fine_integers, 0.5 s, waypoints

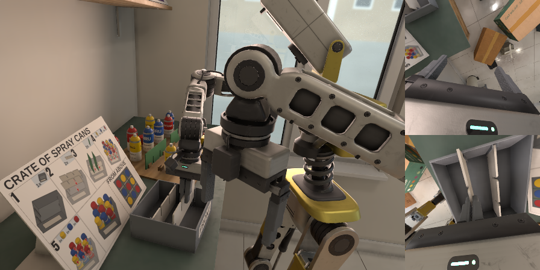R 427 63 99, 6 10 -99, 91 -41 1, 3. L 386 394 308, 0 0 -100, -57 82 0, 110. Base. Camera 496 709 566, -15 -91 -38, -99 14 6
42699,6329,9851,-25884,-16728,-1578,268,38556,39419,30832,-9297,29985,-3,11000,0,0,0

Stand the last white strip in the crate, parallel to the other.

42724,6266,6055,-25761,-16757,-1697,0,38589,39441,30831,-9303,29994,-1,11000,-3,-2,-1
